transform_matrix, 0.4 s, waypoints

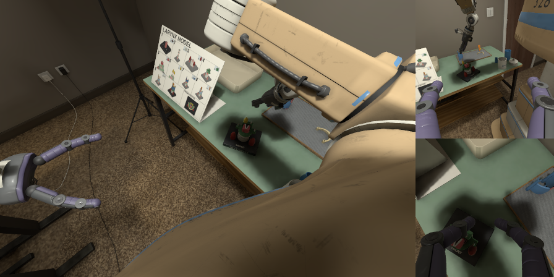R 352 -465 183, 45 -22 -86, -44 -90 0, 29, tips 0 -23 146, 0 23 146. L 315 91 341, -24 -93 -28, -96 26 -4, 126, tips 0 75 146, 0 -74 147. Base. Camera 76 -36 666, 45 -29 -84, -53 -85 0
right matrix: 0.776 -0.437 0.455 0.352 -0.380 -0.899 -0.217 -0.465 0.504 -0.004 -0.864 0.183; gripper: 0.029; thumb: 0.000 -0.023 0.146; index: 0.000 0.023 0.146
left matrix: -0.111 -0.965 -0.239 0.315 -0.256 0.260 -0.931 0.091 0.960 -0.042 -0.276 0.341; gripper: 0.126; thumb: 0.000 0.075 0.146; index: 0.000 -0.074 0.147
base: 0.000 0.000 0.000

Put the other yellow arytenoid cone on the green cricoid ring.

right matrix: 0.515 -0.776 0.364 0.325 -0.635 -0.631 -0.446 -0.594 0.576 -0.002 -0.817 0.192
left matrix: -0.112 -0.964 -0.239 0.315 -0.257 0.261 -0.931 0.091 0.960 -0.043 -0.277 0.341
